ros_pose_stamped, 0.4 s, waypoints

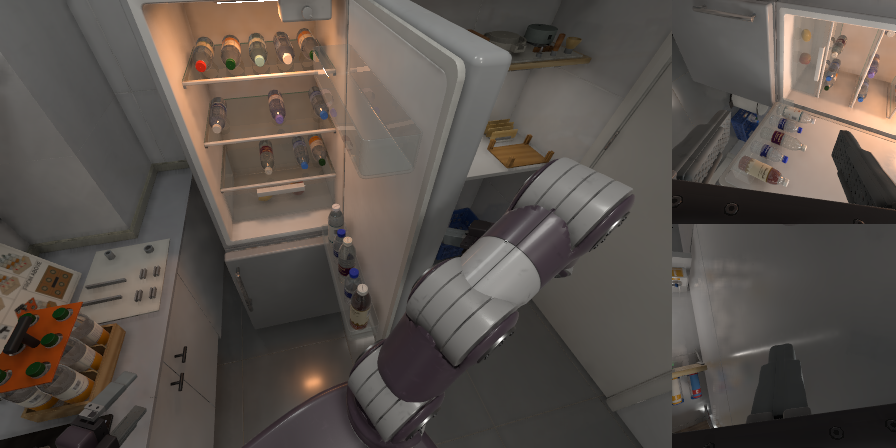R 246 -522 1232, 90 22 -39, -23 97 1, 0. L 393 188 1067, 62 -69 -38, 26 -28 92, 94. Base. Head -36 46. Camera 6 -49 1757, 56 -41 -72, -59 -81 0
right_pose: {position: {x: 0.2464, y: -0.5216, z: 1.2319}, orientation: {x: -0.096, y: 0.827, z: 0.069, w: 0.549}}
right_gripper: {position: 0.0000}
left_pose: {position: {x: 0.3929, y: 0.1882, z: 1.0672}, orientation: {x: 0.775, y: 0.299, z: 0.197, w: 0.521}}
left_gripper: {position: 0.0940}
base: {forward: 0.0000, left: 0.0000, turn_left: 0.000}
head: {pan: -0.629, tilt: 0.803}

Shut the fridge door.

right_pose: {position: {x: 0.2722, y: -0.5293, z: 1.2400}, orientation: {x: -0.099, y: 0.815, z: 0.074, w: 0.566}}
left_pose: {position: {x: 0.3930, y: 0.1883, z: 1.0672}, orientation: {x: 0.775, y: 0.299, z: 0.197, w: 0.520}}
head: {pan: -0.627, tilt: 0.803}
